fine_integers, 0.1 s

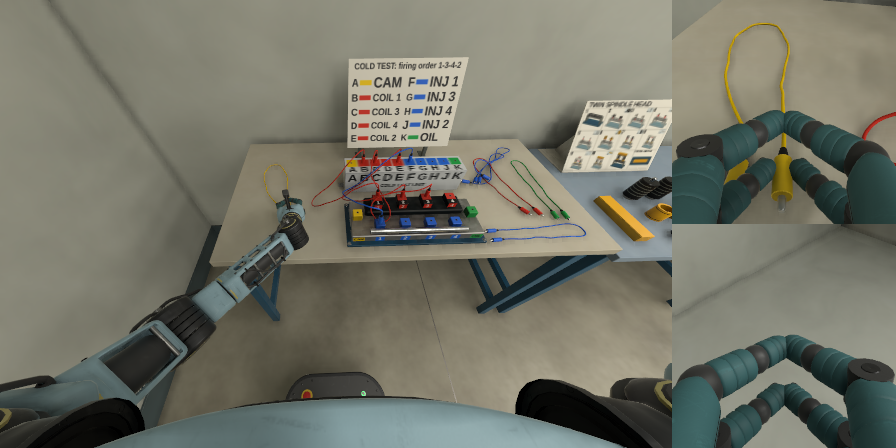R 396 -172 1544, 51 60 62, -1 -71 70, 0, tips 19 -3 129, 19 6 130, -19 5 130, -19 -5 130. L 667 139 878, 88 19 -44, 21 -98 0, 0, tips 19 5 131, 19 -6 131, -19 -13 132, -19 11 132. Base. Head -2 52. Camera 128 -4 1459, 61 -2 -79, -4 -100 0
39554,-17210,154410,7111,10800,26307,0,1857,-349,12919,1857,552,13042,-1857,458,13017,-1857,-452,13017,66688,13907,87775,-25633,-2792,-15903,0,1851,508,13079,1857,-553,13134,-1857,-1263,13181,-1857,1111,13153,0,0,0,-355,9090

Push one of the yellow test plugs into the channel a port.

39566,-17193,154413,7117,10810,26296,0,1857,2218,11105,1857,-3417,9657,-1857,-3364,9642,-1857,3365,9642,66031,13557,87093,-25479,-2653,-16166,0,1851,-622,12521,1857,1312,12180,-1857,730,12244,-1857,-838,12229,-1,-16,-1,-343,9090
